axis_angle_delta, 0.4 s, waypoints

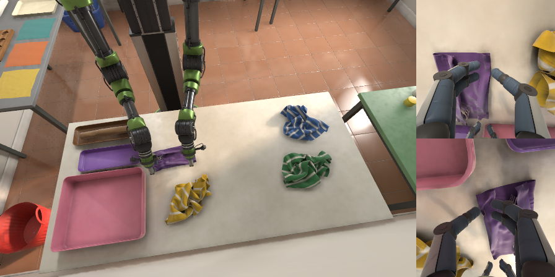R 589 -81 48, 0 0 -100, -100 0 0, 19, tips 0 -18 145, 12 18 146, -12 17 146. L 574 120 47, -1 0 -100, 100 1 -1, 20, tips 0 19 145, 12 -18 146, -12 -18 146. Base. Camera 960 175 1057, -44 5 -90, 14 99 -1

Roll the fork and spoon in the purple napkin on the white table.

right position: 0.4 0.4 -2.2; rotation: 0.43 -0.90 0.12 0.1; gripper: 1.5; thumb: 0.0 0.1 0.0; index: 0.0 -0.1 0.0; middle: 0.0 -0.1 0.0
left position: 0.2 -0.6 -2.1; rotation: -0.26 -0.57 -0.78 0.6; gripper: 2.0; thumb: 0.0 0.0 0.0; index: 0.0 0.1 0.0; middle: 0.0 0.1 0.0
base: 0.0 0.0 0.0
